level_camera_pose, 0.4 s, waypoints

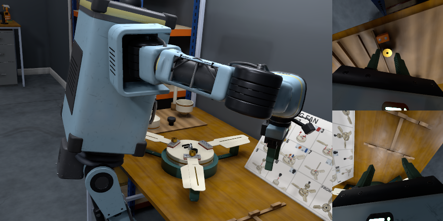R 349 462 908, 0 100 0, -49 0 -87, 74. L -72 627 1736, 0 100 -1, 100 0 2, 38. Base. Camera 668, 2 34 94, 100 -6 0
R587616477500600500451500413074 L482657684500600499600500502038 B500500500

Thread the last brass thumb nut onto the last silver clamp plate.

L482659684500600499600500505038
